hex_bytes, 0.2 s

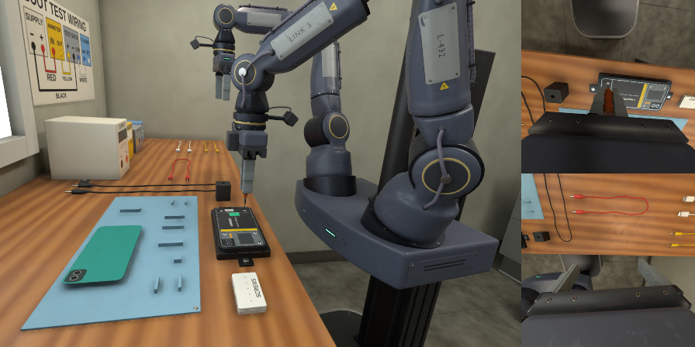R -123 15 943, 0 100 0, -32 0 95, 110. L -17 189 569, 0 100 0, 24 0 -97, 14. Camera 1085, 2 27 96, 100 -7 0

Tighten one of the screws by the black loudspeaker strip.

8008008008008008000007FC805801801804DB6FF0
